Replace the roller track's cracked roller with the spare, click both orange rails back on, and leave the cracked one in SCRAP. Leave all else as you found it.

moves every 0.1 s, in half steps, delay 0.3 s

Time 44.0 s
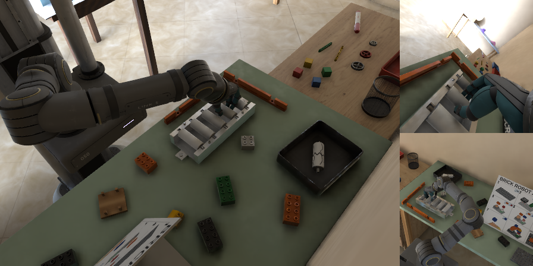C553 R509655388500600500571500571019t514521604i517553605m504553605e419602342

Rt500499500i500501500m500502500
Rt500499500i500502500m500503500
Rt500498500i500502500m500504500
Rt500498500i500503500m500505501
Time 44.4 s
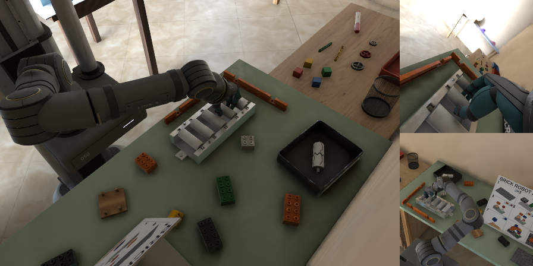C553 R509655388500600500571500571022t513519605i517554606m504553605e419602342

Ri500502500m500505501
R500500500t501500500m500506501
R500488500t500501500m500506501
R503470503m500507502
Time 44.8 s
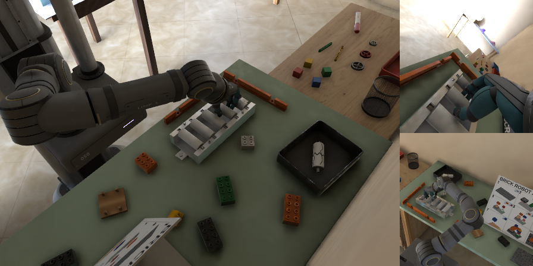C553 R509655388500600500571500571026t513517605i517557606m504554604e419602342

R511446514
R524430527i500502500m500502500
R545442554500498500500t500501500m500499500
R564466577e577494545
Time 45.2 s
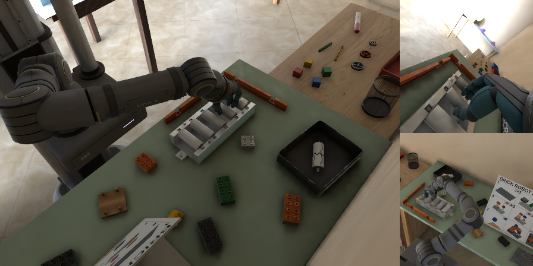C553 R510652388500600500571500571028t513518605i517557605m504560606e419601343

R577488593500496500500t499501500m500499500
R579500596
R568516582
R554532564500498497500
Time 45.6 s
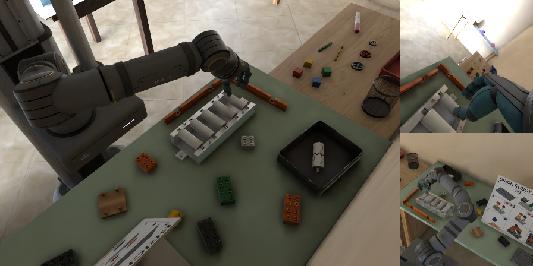C553 R518643398499600500570500572028t513519605i518559606m504560606e426598348

R532542539
R515542519
R506530506
hold
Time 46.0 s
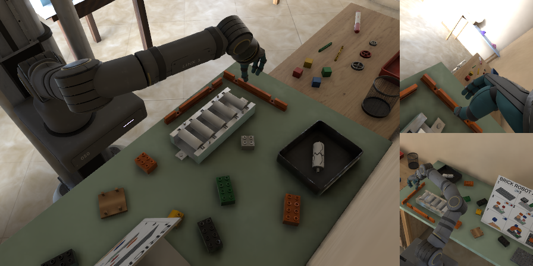C553 R529646411499600500569500573028t513519605i518559606m504559606e441600358

hold
hold
hold
R496508499t500502500i500498500m500499500
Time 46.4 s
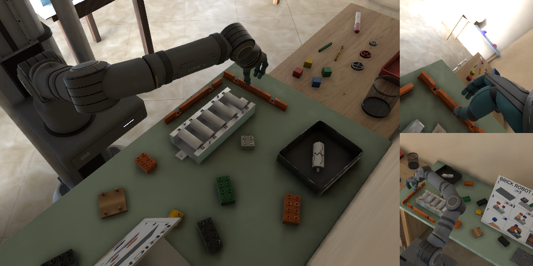C553 R530651413500600500568500573028t513519605i518559606m504559606e443602359

R496518499t501507499i500495499m500497499
R496528499t500502500i500498500m500499500
R497530497t500506499i500496499m500497499
R497530497t500499500i500500501m500499500
R499526499t500503499i500498499
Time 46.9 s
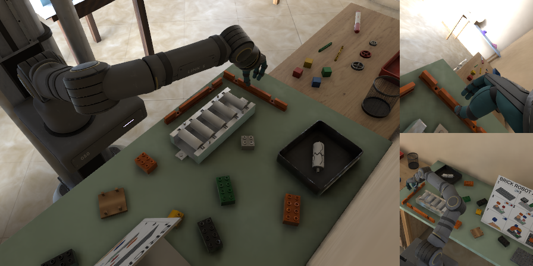C553 R530654413500600500568500573021t513523604i518556605m504558605e443603359

R499516499t500498500i500501500
hold
Rt500498501
hold
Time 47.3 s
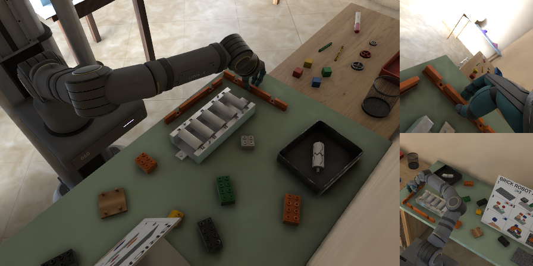C553 R530658413500600500568500573018t513525604i517555605m504557605e443604358

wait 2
Rt500505500i500496500m500496500
hold
Rt500505500i500496500m500495500
Rt500505500i500496500m500495500
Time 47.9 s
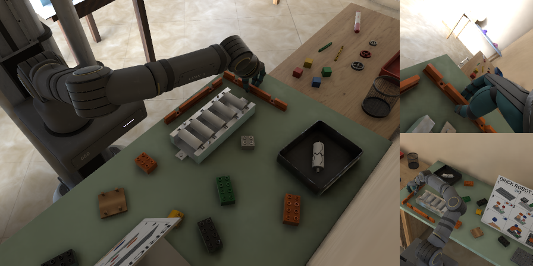C553 R530659413500600500568500573021t513523605i518556605m504557605e443604358

Rt500505500i500496500m500495500
Rt500505500i500496500m500495500
Rt500505500i500495500m500495500
Rt500502499i500499500m500499500
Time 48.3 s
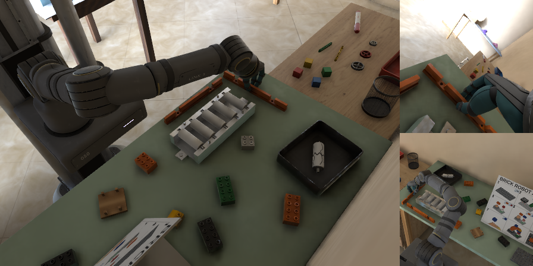C553 R530659413500600500568500573009t513529605i517550605m504550605e443604358

Rt500506498i500497499m500499499
Rt501511496i500495498m500498498
R499490499t501512496i500494498m500497498
R499474499t501512496i499493497m500495498e497498500
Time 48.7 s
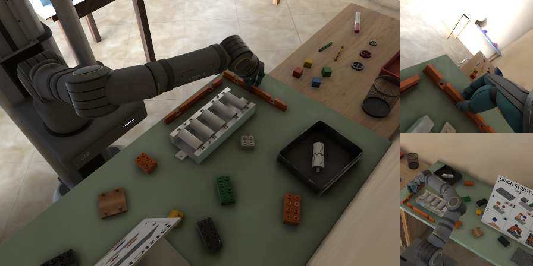C553 R530659413500600500568500573005t513530605i518548606m504548606e443604358

R499460499
R499454499
R500460500
hold
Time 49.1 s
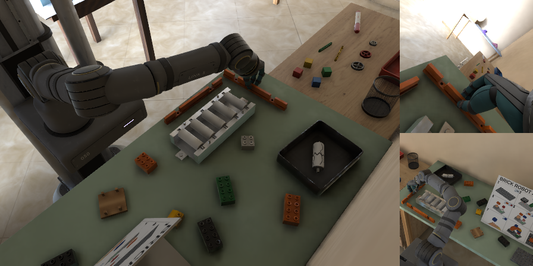C553 R530657413500600500568500573004t513532605i517548605m504548605e443604358

R500488500
R499496499
hold
hold
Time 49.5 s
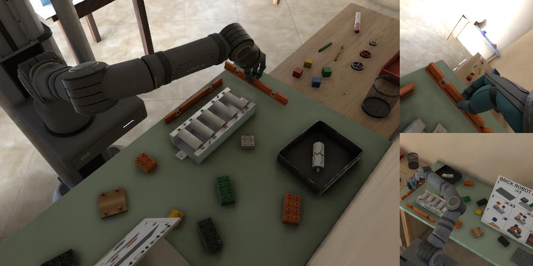C553 R530651413500600500568500573003t513532605i517548605m503548605e443602359

R499482496500502500500
R497464494500506500500
R492450483500520500500
R485450473500532500500
R481462463500542500500
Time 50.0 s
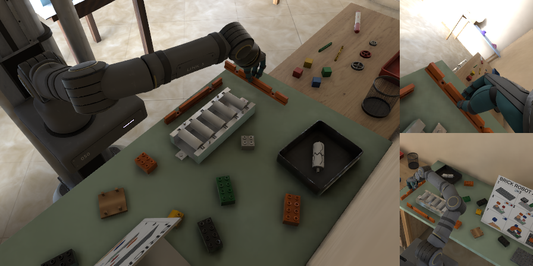C553 R530649412500600500569500572003t513532605i517548605m503548605e442601359

R479476459500546500500e452448497
R479490459500546500500e453450501
R479496459500548500500e455450508
R479498459500548500500
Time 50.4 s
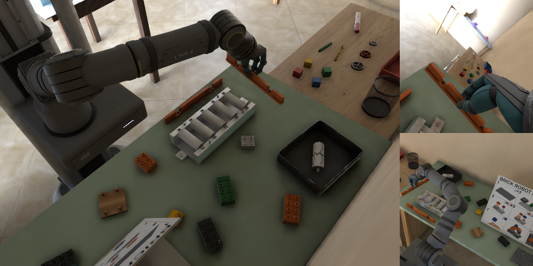C553 R528642408500600500581500559003t513532605i517548605m503548605e437595359

R479498459499548501500
R481498457497548500500
R479498459497546500500
R479498459499546499500
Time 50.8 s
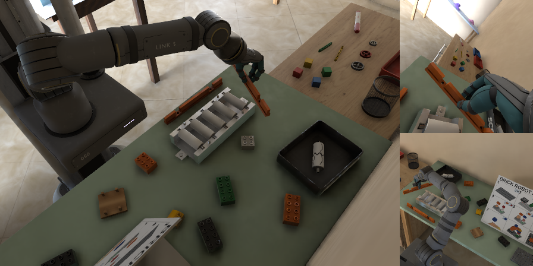C553 R524642400500600500595500531003t513532605i517548605m503548605e427584361

R479498459500548500500
R479498459500548500500
R479498459500548500500
R479498459500548500500e480472539
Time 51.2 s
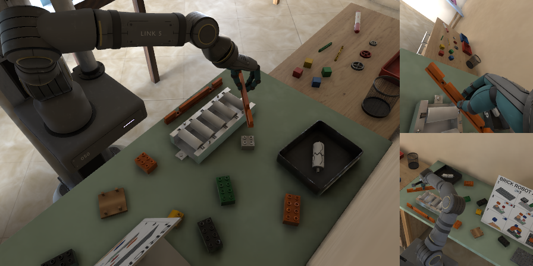C553 R521642395500600499600500507003t513532605i517548605m503548605e423577366

R479498459500548500500t500511496
R479498459497548500500
R479500459497546500500
R479498459497546500500
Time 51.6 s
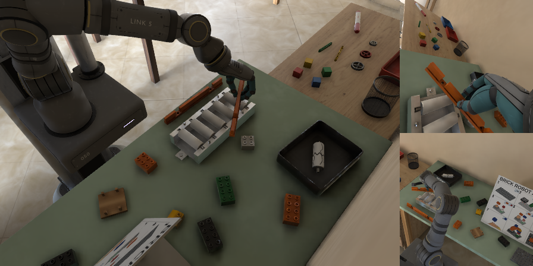C553 R517642388500600499598500479003t513532605i517548605m503548605e418571373

R481500457500546500500
R479504459500548500500
R482512462500544500500
R485522470500534500500
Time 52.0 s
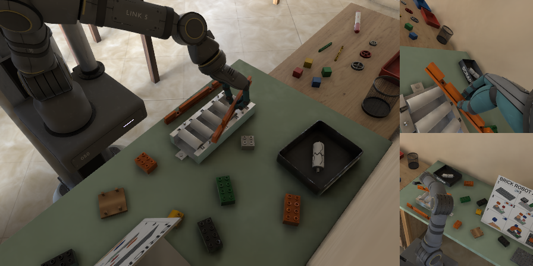C553 R514642381500600499588499453003t513532605i517548605m503548605e417568379

R490530479500522500500
R494526489
hold
hold
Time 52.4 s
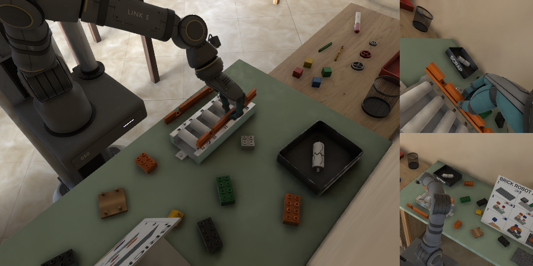C553 R511645375500600499574500433003t513532605i517548605m503548605e418568381

hold
R499502501497498500500
R499506501494496500500
R499508501
R497510500
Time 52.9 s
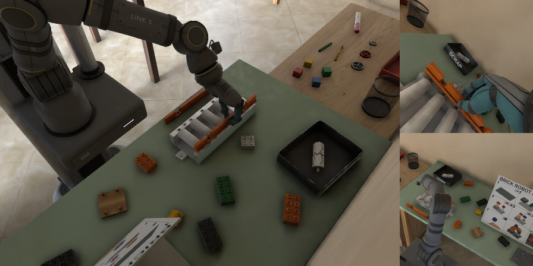C553 R511647374500600499573499431003t513532605i517548605m503548605e419568381

R499512499
R499512499
R499510499
hold
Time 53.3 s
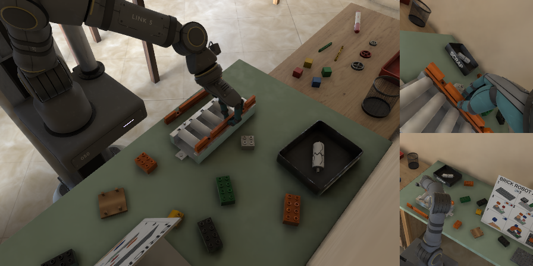C553 R511648375500600496574498433003t513532605i517548605m503548605e419568381

hold
hold
R500506500t501520492i500487495m500493497
R500510500t503531483i499479490m501488494
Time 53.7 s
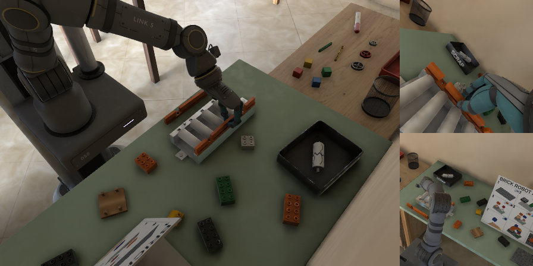C553 R511650375500600496574498433003t513532604i517548605m503548605e420569381

R499516499t504536478i499476487m501486492
R499520499
R500524500
R499528499t506536478m500487494
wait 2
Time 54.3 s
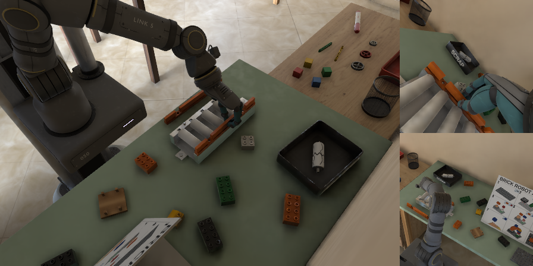C553 R511650375500600496574497433001t513533604i517547605m505547605e420569381

R504502499500500500500
hold
R503502500
hold
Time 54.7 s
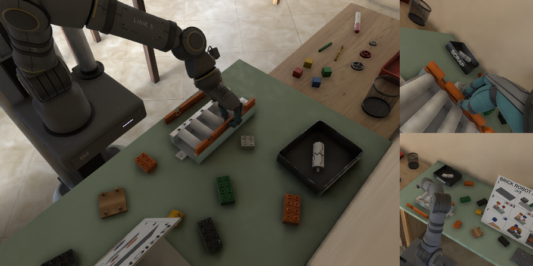C553 R511651374501600496574496433001t514533604i518547605m508547604e420569381

R503504500
R501502499
hold
R499500499
R499498499
R500496500
R500494500
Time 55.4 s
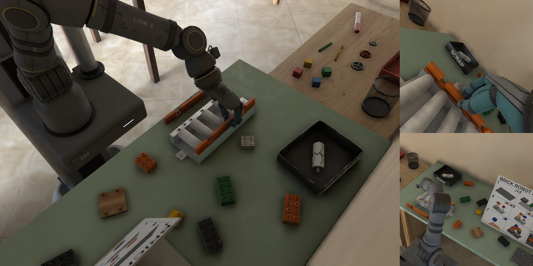C553 R511650374501600495574496432001t514533604i518547605m508547605e420569381

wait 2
Rt504532482i499480490m497488493
Rt501514494i499491496m498495497
Rt500499500i500501500m500501500
Rt500499500
Rt500499500i500501500m501502500
Rt500499500i500502500m501502500
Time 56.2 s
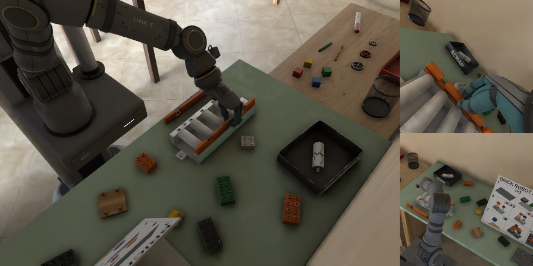C553 R511650374501600496574497433003t514532604i517548605m507548605e419569382

Rt500495500i500504500m501504500
Rt500491500i500507500m499506500
Rt500493500i500505500m497505500
Rt499496500
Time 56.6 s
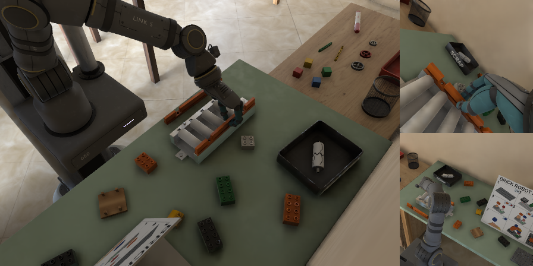C553 R511649375501600496574496433008t513530605i518550605m508550606e419568382

Ri500501500
Ri500501500m498501500
hold
R499488499
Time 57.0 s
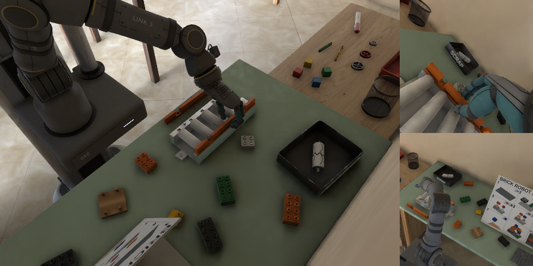C553 R511649374501600496574496433021t513522605i518555605m505556606e419568382

R499472499
R491454508
R481446524501502501500
R460456550503504500500
R442474576504506501500
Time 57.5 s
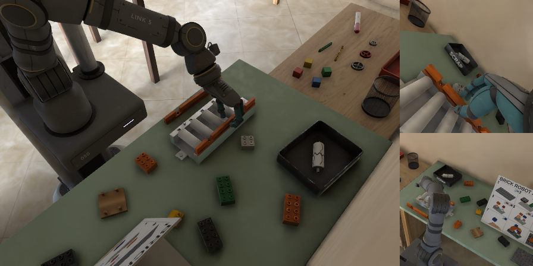C553 R511647375501600495574496433022t513522605i518556605m503557606e419568382

R429490591504508501500
R425498598506508503500
R428506592504508501500
R432514585504508501500
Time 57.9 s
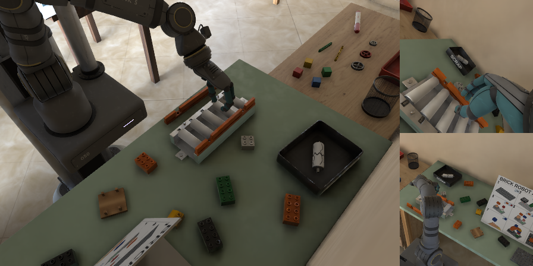C553 R502640386501600497572498430022t513522605i518556605m503557606e409564394

R448530564504506501500
R464546543
R481552524503502503500
R493548510501502501500
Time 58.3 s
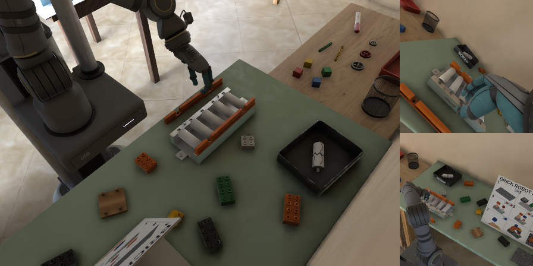C553 R492642399500600499569499428022t513522605i518556605m503557606e402563405

R497532503
hold
hold
hold
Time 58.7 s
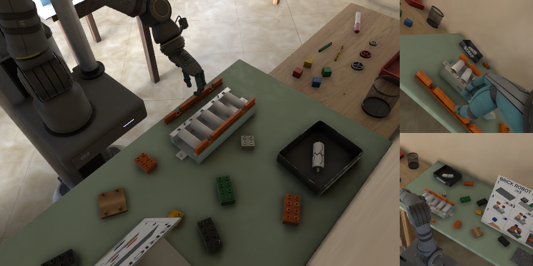C553 R489650404499600500568501426022t513522605i518556605m503557606e403563404

R500510497
R500520497e526502464
R500530497e539506448
R501534499
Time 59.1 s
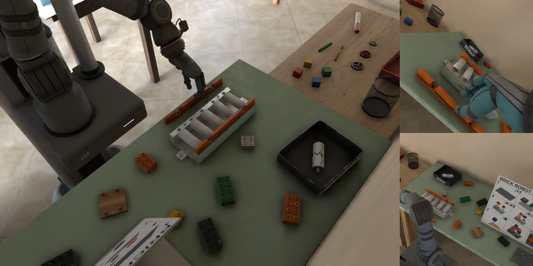C553 R489651404500600500568501426022t513522605i518556605m503557606e405563402

R501532499
R500528500
hold
R499508499
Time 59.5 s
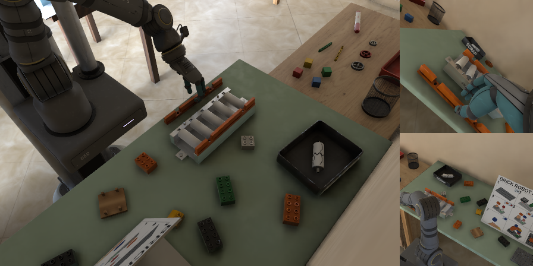C553 R489656404499600500568501426022t513522605i518556605m503557606e410564395

hold
hold
hold
Rt500504500i500497500m500496500
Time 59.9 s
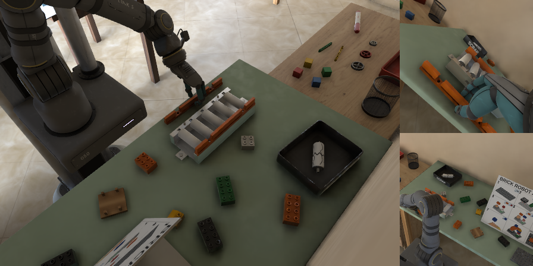C553 R489659404500600500568501426022t513522605i518556605m503557606e414565391

Rt500506500i500495500m500494500
Rt500506500i500495500m500494500
Rt500506500i500495500m500494500
Rt500505500i500495500m500494500
Rt500505500i500495500m500494500
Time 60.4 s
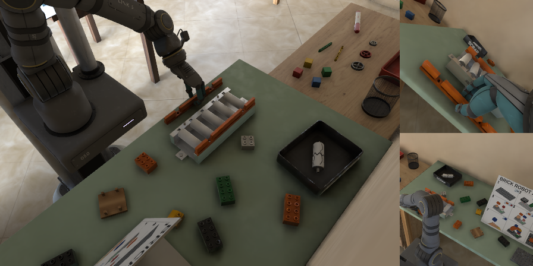C553 R489659404500600500568501426014t513526605i518553605m503552606e414565391

Rt500501500i500495500m500499499
Rt500503499i500499500m500497499
Rt501508497i499497498m500496498
Rt501512496i499495497m500495498
